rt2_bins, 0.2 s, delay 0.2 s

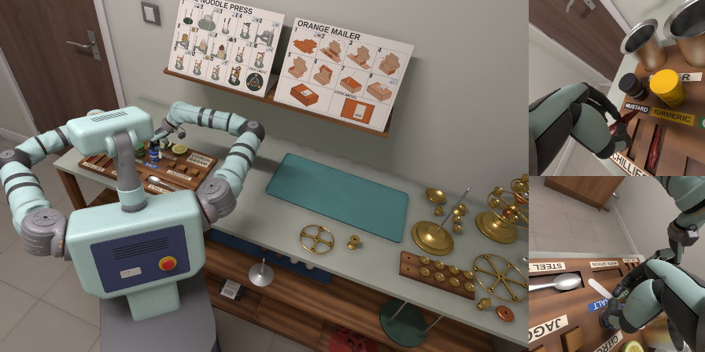R 539 -101 122, 0 0 -100, 14 99 0, 0, tips 15 29 91, 16 45 92, 5 37 54. L 658 103 103, 0 0 -100, -96 -27 0, 3, tips 15 -27 91, 16 -48 91, 5 -38 54. Base. Camera -557 -63 1056, 65 -30 -70, -34 -94 9

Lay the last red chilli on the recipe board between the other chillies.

0 128 128 128 128 128 128 255 128 128 128 128 128 128 128 128 128 129 136 116 128 128 171 255 128 128 128 128 128 128 128 128 128 128 128 128
